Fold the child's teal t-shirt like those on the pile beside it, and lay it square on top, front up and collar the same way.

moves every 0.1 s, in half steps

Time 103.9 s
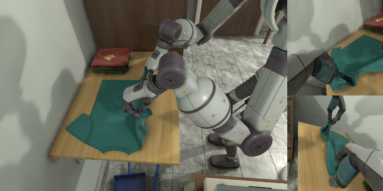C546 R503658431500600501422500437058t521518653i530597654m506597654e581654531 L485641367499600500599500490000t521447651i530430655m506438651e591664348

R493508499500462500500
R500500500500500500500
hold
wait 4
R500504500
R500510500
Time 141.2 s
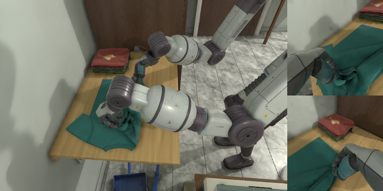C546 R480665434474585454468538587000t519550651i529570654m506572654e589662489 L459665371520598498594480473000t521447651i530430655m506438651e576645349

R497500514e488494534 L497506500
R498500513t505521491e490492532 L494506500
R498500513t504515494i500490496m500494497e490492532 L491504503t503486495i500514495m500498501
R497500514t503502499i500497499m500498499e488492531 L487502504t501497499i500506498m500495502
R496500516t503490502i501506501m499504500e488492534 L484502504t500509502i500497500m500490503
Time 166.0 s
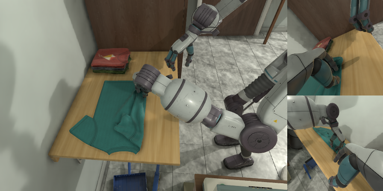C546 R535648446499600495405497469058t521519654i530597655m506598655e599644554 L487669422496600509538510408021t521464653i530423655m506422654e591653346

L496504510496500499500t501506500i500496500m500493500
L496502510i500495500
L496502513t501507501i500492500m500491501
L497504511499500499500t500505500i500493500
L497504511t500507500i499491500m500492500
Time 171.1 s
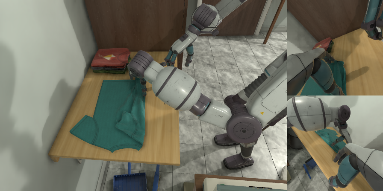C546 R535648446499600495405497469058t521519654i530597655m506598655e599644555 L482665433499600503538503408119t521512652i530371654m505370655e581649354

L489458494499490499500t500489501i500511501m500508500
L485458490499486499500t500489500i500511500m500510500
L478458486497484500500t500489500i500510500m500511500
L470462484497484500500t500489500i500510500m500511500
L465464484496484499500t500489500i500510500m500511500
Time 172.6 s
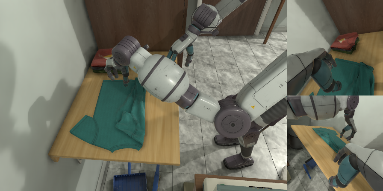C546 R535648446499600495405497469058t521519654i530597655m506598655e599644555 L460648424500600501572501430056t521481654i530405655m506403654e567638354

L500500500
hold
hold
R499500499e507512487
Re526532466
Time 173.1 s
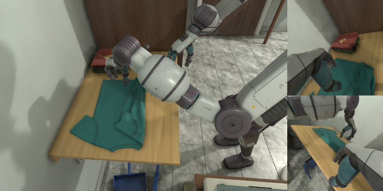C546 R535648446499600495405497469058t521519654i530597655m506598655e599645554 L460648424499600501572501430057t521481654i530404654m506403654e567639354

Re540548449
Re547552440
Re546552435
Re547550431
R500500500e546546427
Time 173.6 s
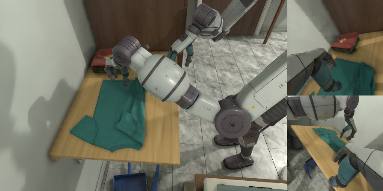C546 R535648446499600494405497469058t521519654i530597655m506598655e610657540 L460648424499600501572501430057t521481654i530404654m506403654e567639354

Re546542424
Re545538423
Re542536420
Re542532417
Re539528420
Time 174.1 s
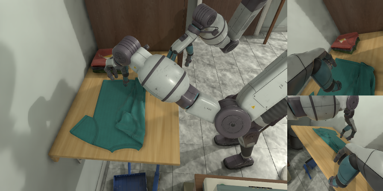C546 R535648446499600494405497469058t521519654i530597655m506598655e622667520 L460648424499600501572501430057t521481654i530404654m506403654e567639354

hold
Re509506477
hold
hold
hold
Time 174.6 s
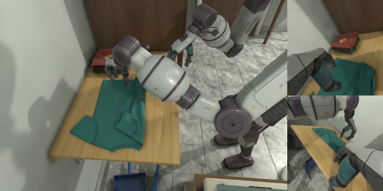C546 R535648446499600495405497469058t521519654i530597655m506598655e625669514 L460648424499600501572501430057t521481654i530404654m506403654e567639354

hold
B501500507
B503499522
B505498542
B506498555
B506498559
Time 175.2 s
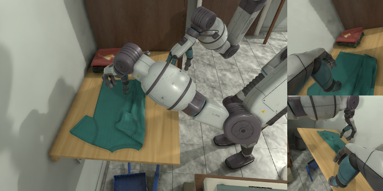C546 R533648434499600494408497460058t521519654i530597655m506598655e616669511 L461648405499600500578501438057t521481654i530404654m506403654e574639346

B506499552
B504499536
B502500516
hold
hold
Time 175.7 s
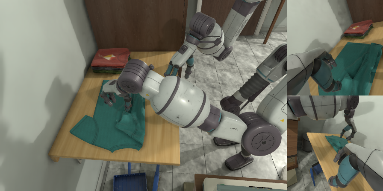C546 R532648421500600495413497450058t521519654i530597655m506598655e606669506 L463648384499600501584501446057t521481654i530404654m506403654e582639337

hold
hold
hold
B499500504
B498501513
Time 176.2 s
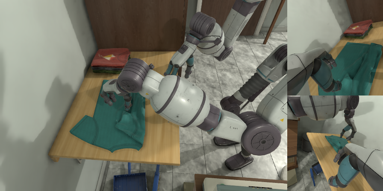C546 R532648421500600495413497450058t521519654i530597655m506598655e607669506 L463648384499600500584501446057t521481654i530404654m506403654e583639337

B497501520
B497501516
hold
hold
hold
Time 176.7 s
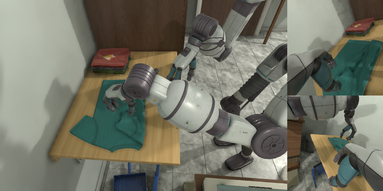C546 R534648416500600495415497447058t521519654i530597655m506598655e605669504 L467648377499600501586501450057t521481654i530404654m506403654e588639334

hold
hold
hold
hold
hold
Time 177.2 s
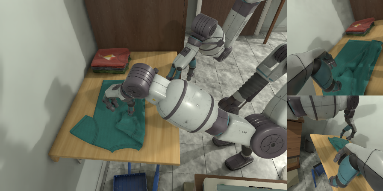C546 R534648416500600495415497447058t521519654i530597655m506598655e605669504 L467648377499600500586501450057t521481654i530404654m506403654e587639335

R500502500500492500500t500503500i500499500m500499500 L500506506500498500500i500499500
R503502497500484500500t500504500 L501510510500496500500t500504500i500496500m500496500
R501502496501478501500t500507499i500497500m500498500 L503514514500494500500t500507500i500492500m500493500
R501504496501474501500t500501500i500499500 L503516517500494500500t500510500i500490500m500490500
R501506496501470501500i500498500m500498500 L503518517500494500500t500511500i500489500m500489500e506506503
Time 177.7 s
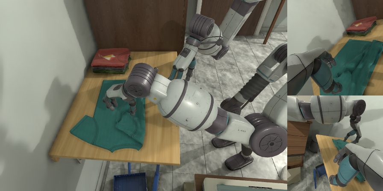C546 R534649415500600496425497434052t521524653i530595655m506596655e602667508 L467651380499600501588501453073t521488654i530395655m506395654e588640336

R504506496500468500500t500498500 L503520520500494500500t500512500i500489500m500489500e506502494
R504504496500466500500 L501520518500492500500t500512500i500489500m500489500e506500492
R503504494501466499500 L503524517500492500500m500492500e506502494
R503504494503464500500 L503524517500490500500i500496500e507506501
R503506494501464501500 L501526516500490500500
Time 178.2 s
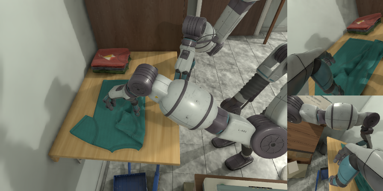C546 R535650414501600498446498416052t521522653i530594655m506595655e595664515 L468656384500600500591500459099t521502654i530383655m505382654e590641335

R503504494500462500500 L503528514500492500500
R503504494500464500500 L503528511500492500500
R503504494501466499500 L501528507
R503506494501468499500 L499526504
R504506496501468499500 L500524500
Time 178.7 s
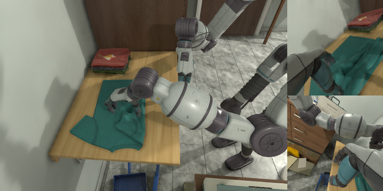C546 R536651413500600499476499403052t521522653i530594655m506595655e587660519 L468663386500600500593500464100t521502654i530382655m505382654e592644338

R504504496500472500500 L501524501
R503502497500476500500e482494501 L501520501
R501502496500480500500 L500516500
R500502497500488500500 L500510500
hold
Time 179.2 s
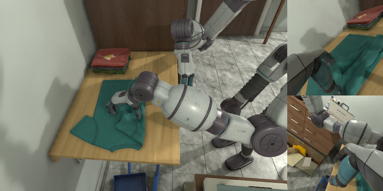C546 R537652412500600500493500400052t521522653i530594655m506595655e582658520 L468667386500600500593500464100t521502654i530382655m505382654e594645339

hold
L500500500
hold
L500504500
L500512500
L500516500
L500512500
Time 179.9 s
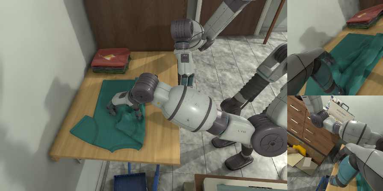C546 R537652412500600500493500400052t521522653i530594655m506595655e582658520 L468669386500600500593500464100t521502654i530382655m505382654e594646339

L500506500
L500506500
L500506500t500500499
R500500500 L500506500
L500506500500500500500
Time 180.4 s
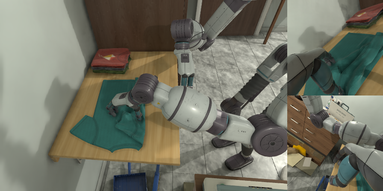C546 R537652412500600500493500400052t521522653i530594655m506595655e582658520 L468670386500600500593500464100t521503653i530382655m505382654e594646339

hold
hold
Lt501499501
Lm501500500
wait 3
L504506499
L510506496
L516506496
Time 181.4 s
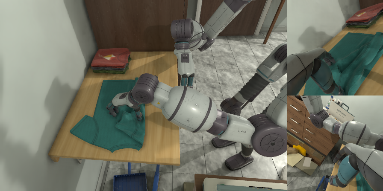C546 R537652412500600500493500400052t521522653i530594655m506595655e582658520 L469670386500600500593500464099t521501653i530382655m506382654e595646339

L517506494
L520508495
L523508492m499500501
L524508493
L526508492t501502500
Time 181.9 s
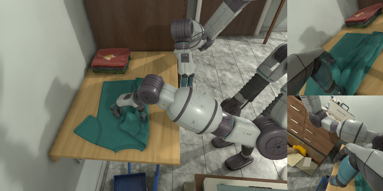C546 R537652412500600500493500400052t521522653i530594655m506595655e582658520 L473670385500600500593500464099t521501654i530382655m506381655e599648337

L526508492m500501500
L526508492
L524508493t500502499
L524508493m500501500
L521508493
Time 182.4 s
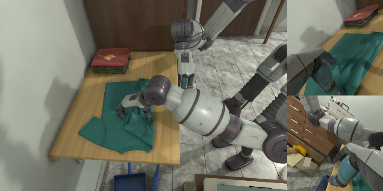C546 R537652412500600500493500400052t521522653i530594655m506595655e582658520 L479670383500600500593500464100t521502653i530382655m505381655e604649334

L520506495
L517506494m501502500
L516506496
hold
L504506499
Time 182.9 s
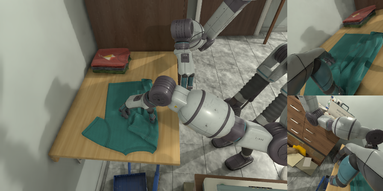C546 R537652412500600500493500400052t521522653i530594655m506595655e582658520 L483670383500600500593500464100t521502653i530382655m506382655e607650333

hold
hold
Re507506487 Lt501501501
Re523520466
Re536528448 Lm500501500
Re539530440
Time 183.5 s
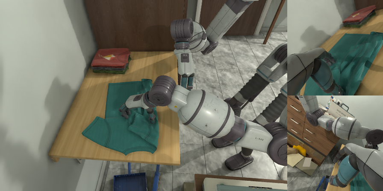C546 R537652412500600499493499400052t521522653i530594655m506595655e586661515 L483670382500600500593500464100t521502654i530382655m506382655e607650333

Re537528438 Lt500502500i500501500
R499500499e537526435 L501508499t500498500i500503500m500502500
Re532520441 Lt500494501i500505501
hold
Lm500502500
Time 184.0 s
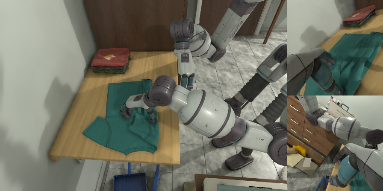C546 R537652412500600499493499400052t521522653i530594655m506595655e595667502 L483670382501600500593499464095t522501654i530386655m506383654e607650333

Lt500497500i500501500
hold
Lt500498500
Li500499500
R496500501 L500504500t500498500
R483500503500504500500e481492518 L500494500t500499500
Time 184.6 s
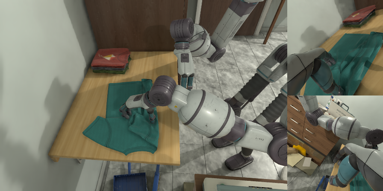C546 R537652412500600500493500400052t521522653i530594655m506595655e594667502 L483670382501600500593499464095t521501654i530386655m506384654e607650333

R466502503500508500500e466484531 L499482501i500499499
R452502505500512500500e464486524 L494470500
R448500507500514500500e474492505 L493466499t500498500i500501500
R442500507500516500500e479494493 L490466496500502500500t500488501i500508501m500504500
R452500505500514500500e485496493 L489474494500504500500t500499500i500504500
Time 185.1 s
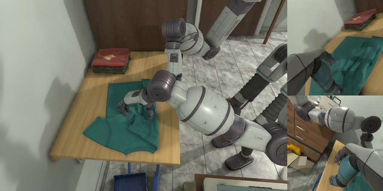C546 R524652413501600500482500402052t521522653i530594655m506595655e587664505 L482662382500600500593500463086t521495654i530390655m506387654e604648332

Re493498496 L492486497t500498499i500505499m500506500
R494502500 Lt500498499i500505499m500508500
Lt500493499i500509500m500510500
R501500501500500500500 Lt500490500i500510500m500511500
Lt500489500i500505500m500506500
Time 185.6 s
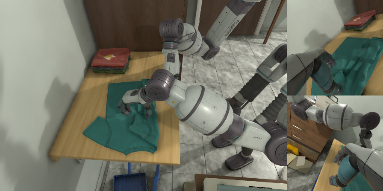C546 R522652414501600500480500402052t521522653i530594655m506595655e586664504 L481662382500600500593500462067t521488653i530401654m506400654e602647332

Lt500490500i500505500m499505500
Lt500497500i500504500m499504500
Lt500497500
Lt500496500i500503500m500502500
R499500499 Lt500501500i500501500
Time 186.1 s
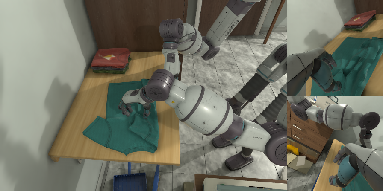C546 R522652414501600500480500402052t521522653i530594655m506595655e586664504 L481662382500600500593500462054t521480653i530406654m505405654e602647332

R486500500500506500500 L493498496t500501500
R472500500500514500500 L483496491500502500500t500499500i500499500
R459502501500520500500 L473492487t500498500
R452502502500522500500 L470492487500502500500
R446500502501524501500 L466490486500504500500
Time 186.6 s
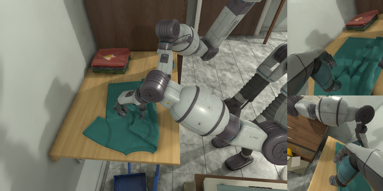C546 R514652414501600500466500406052t521522653i530594655m506595655e584664502 L476660379500600500592500461054t521479653i530405654m506405654e599645331

R441500502500526503500 L465492484
R436500501500528503500e488500473 L461488480500502500500
R434502501499530501500 L459490481500502500500
R431500501501532501500 L455488480501504501500
R426502502501532501500 L452488480501504501500
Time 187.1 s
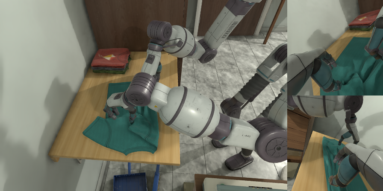C546 R497652414501600500444501417052t521522653i530594655m506595655e580663496 L466658374500600500591500458054t521479653i530405654m506405654e591640331

R424502502500524503500 L446486480499504501500
R424502502500514503500 L444488480499504501500
R422502504 L439488478
R421502502500504503500 L438488477501504501500
R421504502e459482484 L437488478
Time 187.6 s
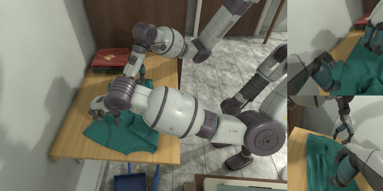C546 R480653414501600500436501423052t521522653i530594655m506595655e570659492 L452655369500600500590500455054t521479653i530405654m506405654e580631333

R424506505 L435490480
R425506506499502501500 L438496482499502501500
R425506509 L441498485499504501500
R428508509500498500500 L449506485
R431506509501492501500 L455512488
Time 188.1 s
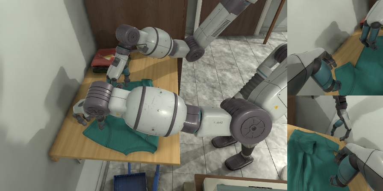C546 R459655416501600500436501423052t521522653i530594655m506595655e559654489 L436654364501600500588500453054t521479653i530405654m506405654e568620337

R436508509500490503500 L463520491499502501500
R441508511499490501500 L470524495
R445508512499490501500 L479530498
R448506512499490501500 L484532498
R456508510499492501500 L490532498
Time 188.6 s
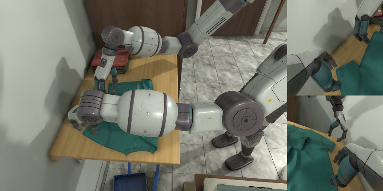C546 R446656418500600500443500418052t521522653i530594655m506595655e549647489 L430661363501600500588499452054t521479653i530405654m506405654e563616342

R462506507499494501500 L494528500
R476504504 L497520500
R491500503501498501500
L500500500
hold
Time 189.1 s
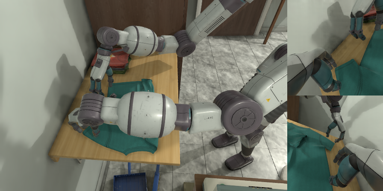C546 R440657419500600500446500416052t521522653i530594655m506595655e545644489 L429665363500600499588500452054t521479653i530405654m506405654e563616343

R500502500
R499502499e504504484
Re509508469
Re510510468
hold
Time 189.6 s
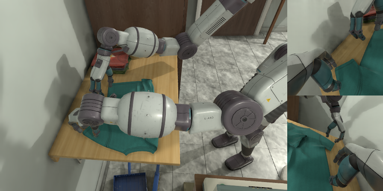C546 R440657419500600500446500416052t521522653i530594655m506595655e547645484 L429665363500600499588500452054t521479653i530405654m506405654e563616343

hold
hold
hold
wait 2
R501500507500494500500
R501500516500490500500
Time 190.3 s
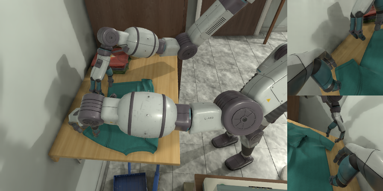C546 R440657419500600500446500416052t521522653i530594655m506595655e547645484 L429665363500600499588500452054t521479653i530405654m506405654e563617343

R500500523500486500500
R501502524499484499500
R503502525499480499500
R501504527500478500500
R500504528500478500500
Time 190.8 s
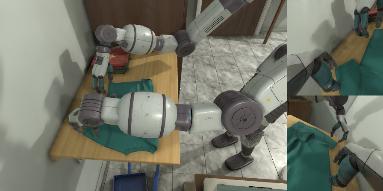C546 R441658426500600500460500408052t521522653i530594655m506595655e545643489 L429665363500600499588500452054t521479653i530405654m506405654e563617343

R501506527499478499500
R501508527499476499500
R501510524500476500500
R501506516
hold
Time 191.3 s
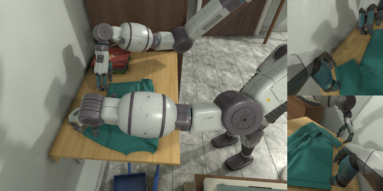C546 R441660431499600500477500403052t521522653i530594655m506595655e542641494 L429665363500600499588500452054t521479653i530405654m506405654e563617343

hold
hold
Re500502483
R500500500500498500500e503508466
Re506512449
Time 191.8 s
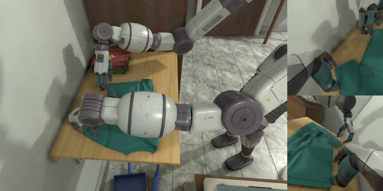C546 R441660432500600499478499402052t521522653i530594655m506595655e543641491 L429665363500600499588500452054t521479653i530405654m506405654e563617343

Re506510452
hold
hold
hold
R499508507501492499500 L499502499500502500500
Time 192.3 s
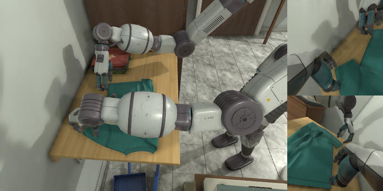C546 R441660432500600500478500402052t521522653i530594655m506595655e544643485 L429665363500600499588500452054t521479653i530405654m506405654e563616343

R498514513501484499500 L499506496
R500520514501484499500 L497508494501504501500
R501522513500488500500 L499510496503504500500
R500520508500492500500 L499510496501504499500
R499520507500494500500 L500510494500504500500
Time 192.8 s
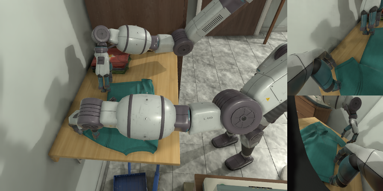C546 R441664435500600500489500401052t521522653i530594655m506595655e542641488 L429667362500600501587500450054t521479653i530405654m506405654e562616343

R499518504500496500500 L497510494500504500500
R500518503500496500500 L499510493
L499504499500502500500
hold
L500500500
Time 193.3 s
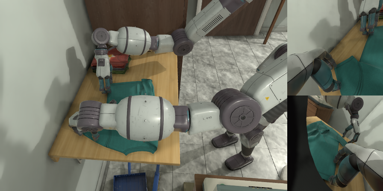C546 R441667435500600500492500400052t521522653i530594655m506595655e542641488 L429668361500600500585500448054t521479653i530405654m506405654e561615343

hold
hold
R500504500 L500504500
R500512500 L500510500
R500514500 L500514500
R500512500 L500512500
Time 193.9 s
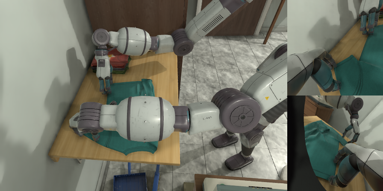C546 R441668435500600500492500400052t521522653i530594655m506595655e542641488 L429670361500600500585500448054t521479653i530405654m506405654e561615344

R501512501 L500508500
R501510501 L500508500
hold
R499508501t500499500 L499510501
Lt500501500
L500508500
R500510500
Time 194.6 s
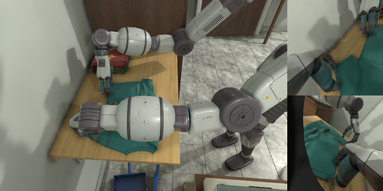C546 R441669435500600501492501400052t521522653i530594655m506595655e542641488 L429670361500600500585500448054t521479653i530405654m506405654e561615344

hold
R500508500t501498501
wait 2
Rt501501500i500499500m500499500
R503510500t501506499i500496499m500497499 L501508499t501495500i500503500m500502500
R504508501499502499500t501513498i500492499m500495499 L503508497t501486498i500508499m500505499
R507508501499504499500t502520496i500487498m500493498 L504508496t502477496i500515498m500508498
